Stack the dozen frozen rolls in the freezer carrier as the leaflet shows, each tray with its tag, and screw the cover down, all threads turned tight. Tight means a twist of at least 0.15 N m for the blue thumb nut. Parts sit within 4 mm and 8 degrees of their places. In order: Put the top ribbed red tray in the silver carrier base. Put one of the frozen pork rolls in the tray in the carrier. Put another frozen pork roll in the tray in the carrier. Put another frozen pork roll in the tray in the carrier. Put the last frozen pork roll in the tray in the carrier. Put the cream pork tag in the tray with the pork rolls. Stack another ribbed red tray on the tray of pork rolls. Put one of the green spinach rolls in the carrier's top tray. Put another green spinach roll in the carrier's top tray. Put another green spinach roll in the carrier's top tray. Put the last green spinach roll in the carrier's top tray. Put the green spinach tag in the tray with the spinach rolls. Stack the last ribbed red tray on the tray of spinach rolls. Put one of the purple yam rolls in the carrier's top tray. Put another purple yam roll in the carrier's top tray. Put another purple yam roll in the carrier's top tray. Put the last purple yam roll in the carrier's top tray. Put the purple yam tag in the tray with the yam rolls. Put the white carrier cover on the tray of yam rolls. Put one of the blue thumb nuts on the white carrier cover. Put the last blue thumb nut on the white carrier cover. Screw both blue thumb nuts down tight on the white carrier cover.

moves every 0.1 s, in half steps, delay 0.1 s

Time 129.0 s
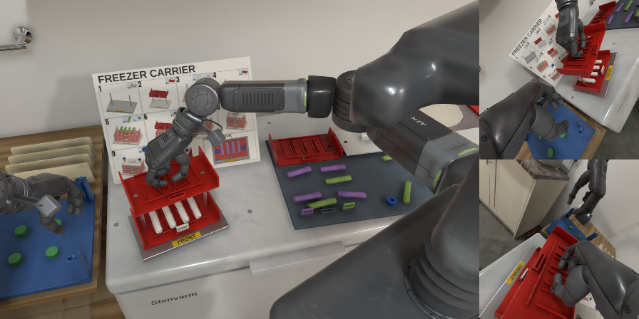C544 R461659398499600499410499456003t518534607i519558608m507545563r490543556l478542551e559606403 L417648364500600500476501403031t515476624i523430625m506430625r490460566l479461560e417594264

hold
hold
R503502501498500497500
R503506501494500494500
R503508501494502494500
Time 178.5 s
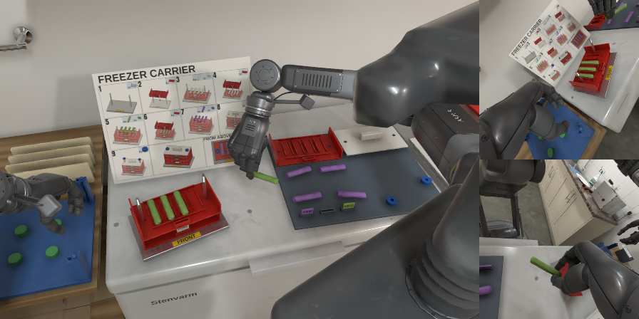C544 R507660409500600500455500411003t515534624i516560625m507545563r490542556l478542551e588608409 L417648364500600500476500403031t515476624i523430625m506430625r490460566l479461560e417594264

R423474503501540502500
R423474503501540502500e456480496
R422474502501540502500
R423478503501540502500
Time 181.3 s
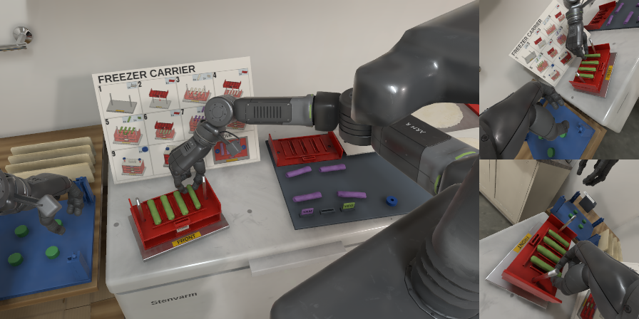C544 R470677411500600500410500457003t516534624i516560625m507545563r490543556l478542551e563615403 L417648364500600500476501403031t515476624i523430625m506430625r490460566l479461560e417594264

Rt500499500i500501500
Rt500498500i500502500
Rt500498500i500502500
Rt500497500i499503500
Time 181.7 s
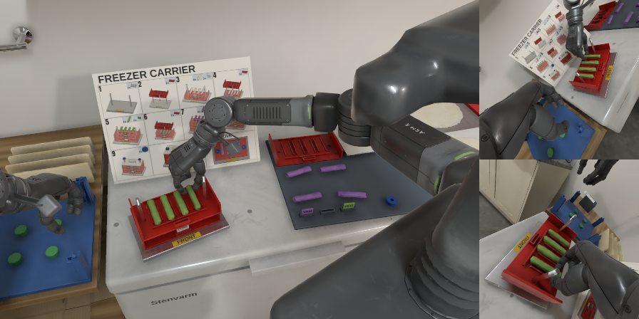C544 R469678411500600500410500456007t516532624i516562626m507545563r490543556l478542551e563615403 L417648364500600500476501403031t515476624i523430625m506430625r490460566l479461560e417594264

Rt500498500i500502500
Rm500500502r500499502l500499501
Rt500499500i500501500m500501504r500500503l500500503
Rt500498500i500502500
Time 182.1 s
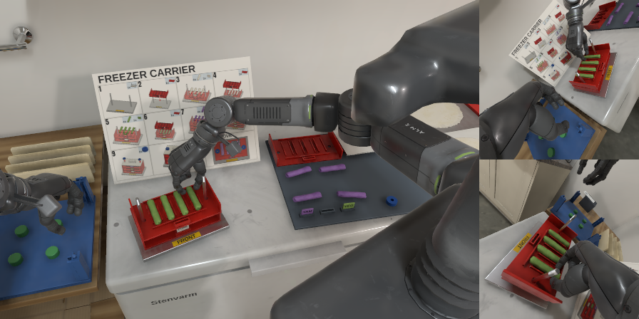C544 R469678411500600500410500457010t516530624i516564626m507545563r490543557l478542551e563615403 L417648364500600500476501403031t515476624i523430625m506430625r490460566l479461560e417594264

R504494499t499497500i499503500m500499506r500500503l500500503
R504488499m500499504r500498506l501497504
R502464499r500497504
R504438499500502500500m500499504r500498503l500499502
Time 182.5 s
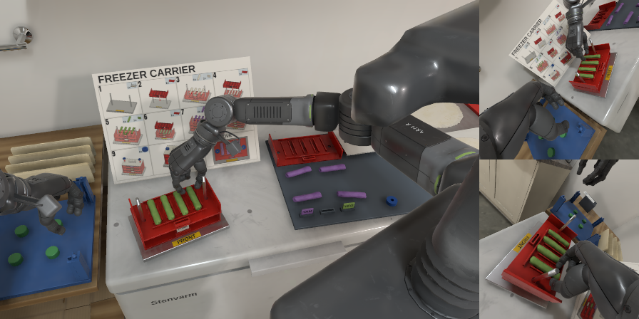C544 R470677411500600500410500457014t515527624i515567626m507545569r490542561l478541555e563615403 L417648364500600500476501403031t515476624i523430625m506430625r490460566l479461560e417594264

R521416498500510500500r500500502l500500502e532446519
R541410497500518500500m500499504r500500502
R561426498500530500500r500500502
R573448497500536500500l501500501
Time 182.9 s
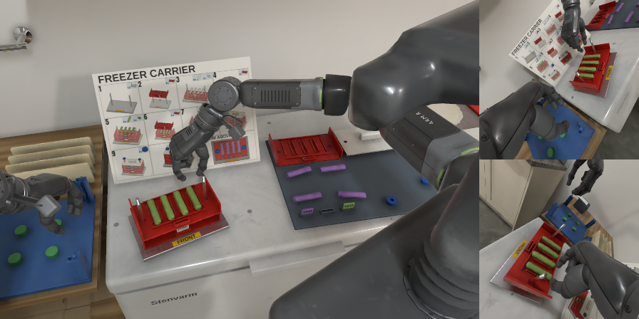C544 R473663411500600501407500462014t515527624i515567626m507543573r490540565l478539558e570606406 L417648364500600500476501403031t515476624i523430625m506430625r490460566l479461560e417594264

R579466495500540500500
R579472495498540501500
R576480495498540501500e582458503
R574490496497538499500e577462497
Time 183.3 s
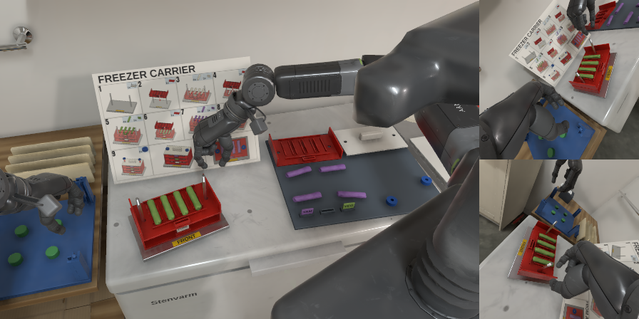C544 R487655411500600501401500487014t515527624i515567626m507543574r490540566l479539559e588596410 L418648364500600501476501403031t515476624i523430625m506430625r490460566l479461560e417594264

R562506495499530498500
R544522497499522498500
R522518500
R507508500
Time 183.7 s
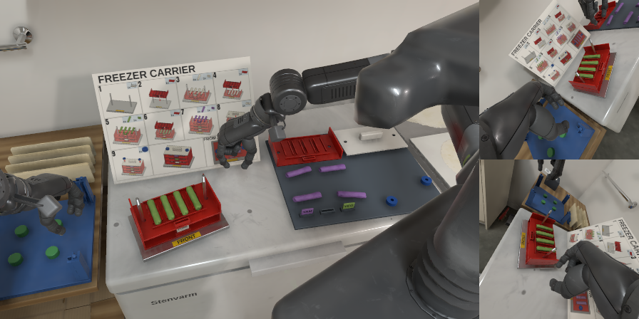C544 R499656410500600500400500509014t515527624i515567626m507543574r490540566l479539559e600592409 L418648364500600500476501403031t515476624i523430625m506430625r490460566l479461560e417594264

hold
hold
hold
hold
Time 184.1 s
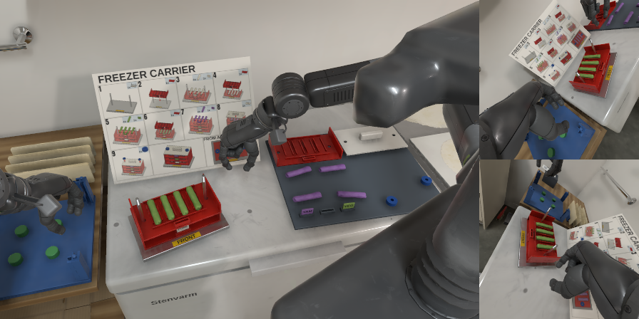C544 R500657410500600500401500510014t515527624i515567626m507543574r490540566l479539559e601592409 L417648364500600500476500403031t515476624i523430625m506430625r490460566l479461560e417594264

hold
Rt500496501i500506501m499500504
Rt500484503i500515502m498505523
Rt500471501i503528501m497528544
Rt500467498i506531498m500552545
Rt500475496i507522496m501553528
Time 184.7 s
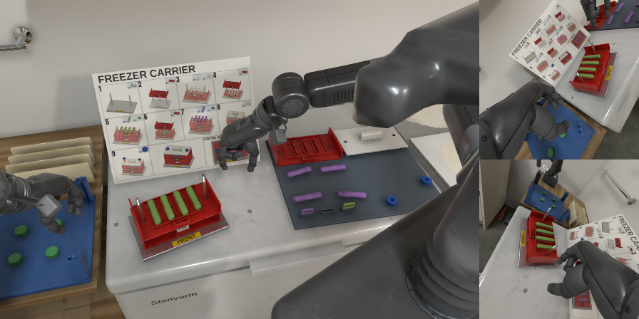C544 R500657410500600500401500510038t515512627i516583628m505547597r490540566l479539559e601592409 L417648364500600500476501403031t515476624i523430625m506430625r490460566l479461560e417594264

Ri506511497m501537509
Ri503504499m501519500
hold
hold
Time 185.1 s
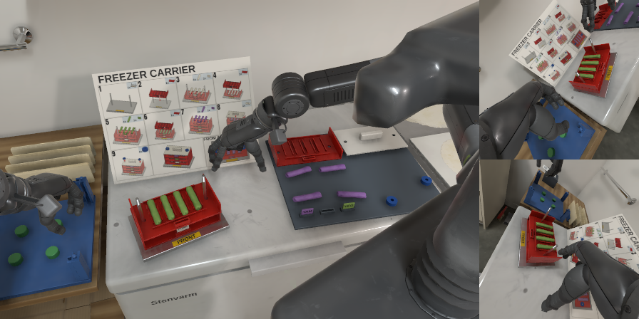C544 R500657410500600500401500510096t515488623i523602626m506602626r490540566l479539559e601592409 L418648364500600500476501403031t515476624i523430625m506430625r490460566l479461560e417594264

hold
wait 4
R513488498500506500500t500508502i500497501m500497500
R528478498500512500500t500514502i500491501m500491500
R541480497500520500500t500516501i500488500m500487500
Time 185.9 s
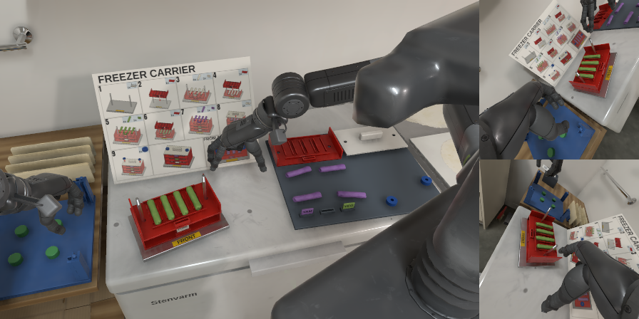C544 R500657410500600500401500511096t515489623i524605625m506606625r490540566l479539559e601592409 L417648364500600500476500403031t515476624i523430625m506430625r490460566l479461560e417594264

R548490497500524500500t500512500i500490500m500487500
R555500497500528500500t500510499i500491499m500488500
R558506497500530500500t500511500i500488500m500488500
R561512498500532500500t500515500i500488500m500488500
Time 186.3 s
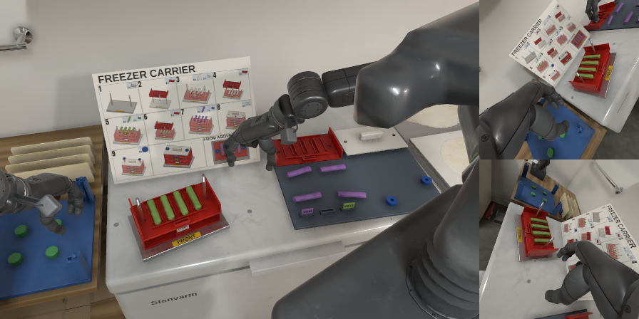C544 R509654410500600500404500527070t515506624i523591625m506591625r490540566l479539559e610590407 L418648364500600501476501403031t515476624i523430625m506430625r490460566l479461560e417594264

R560514496500530500500t500513500i500487500m500488500
R561516498500530500500t500510500i500488500m500488500
R560516496500530500500t500509500i500488500m500488500
R560518496500530500500t500508500i500488500m500488500e547508483
